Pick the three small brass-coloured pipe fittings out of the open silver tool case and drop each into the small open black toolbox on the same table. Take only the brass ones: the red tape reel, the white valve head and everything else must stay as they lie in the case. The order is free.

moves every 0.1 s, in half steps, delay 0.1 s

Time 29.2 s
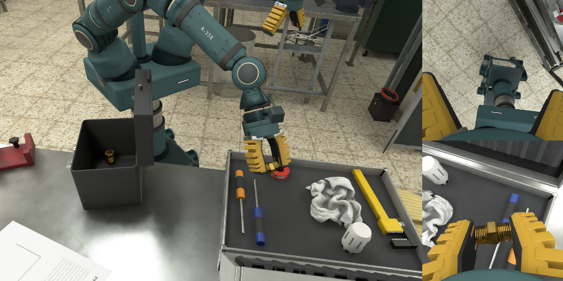C540 R536609364528575440409500458035e462547443 L555573461500600500423500436087e519517538

R420422515513492509500
R418430514514490511500
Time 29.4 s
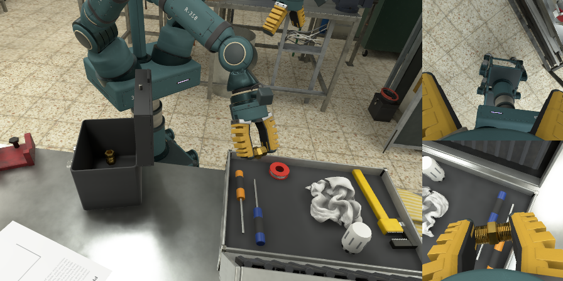C540 R528600366527578444410499456035e453539443 L555573461500600500423500436087e519517538

R411434515516490511500
R405440516516490511500
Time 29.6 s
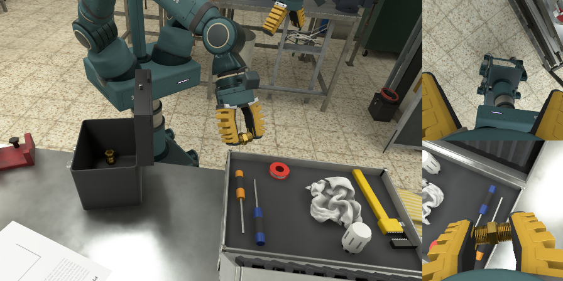C540 R519593367526582449412498452035e444533443 L555573461500600500423500436087e519517538

R403446516516492511500
R401450515516492511500
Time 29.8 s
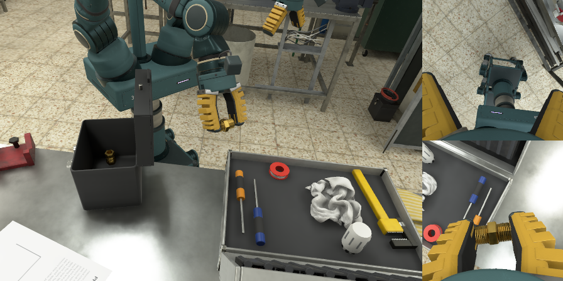C540 R509587369524585454414497449035e435529444 L555573461500600500423500436087e519517538

R399456517516490511500
R397464516516490511500
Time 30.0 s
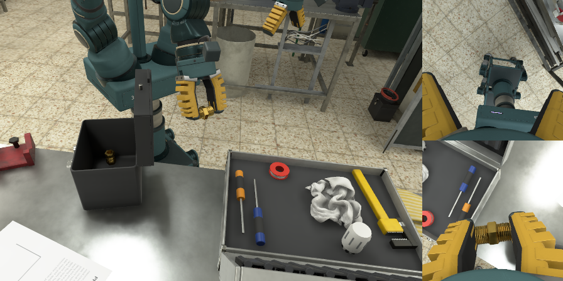C540 R498581371523589459416497446035e427525446 L555573461500600500423500436087e519517538

R393468516516490511500
R391474517516490511500
